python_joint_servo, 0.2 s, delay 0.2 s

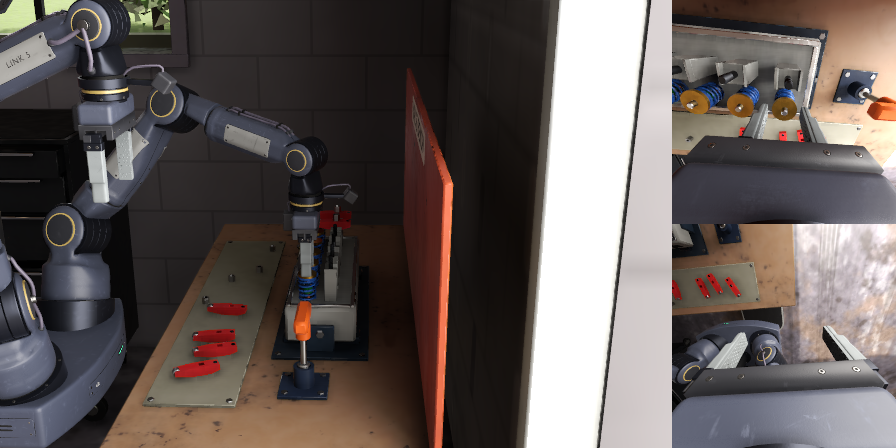R joints -114 15 -118 71 -7 114 -7, 309 -276 437, 0 0 -100, 0 -100 0, 110. L joints -15 42 4 69 -22 77 24, 556 108 160, 0 0 -100, -1 -100 0, 46. Torso joints 588. Base. Camera 672 -1368 738, -4 95 -32, 100 4 -1
right.servo_j([-1.993, 0.261, -2.057, 1.245, -0.131, 1.991, -0.130])
right.gripper.move(0.110)
left.servo_j([-0.255, 0.731, 0.075, 1.201, -0.393, 1.344, 0.423])
left.gripper.move(0.046)
torso.move(0.588)
base.move(0.000, 0.000, 0.000)

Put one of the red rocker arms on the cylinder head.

right.servo_j([-1.995, 0.263, -2.060, 1.246, -0.130, 1.991, -0.131])
left.servo_j([-0.328, 0.657, 0.077, 1.220, -0.375, 1.415, 0.507])
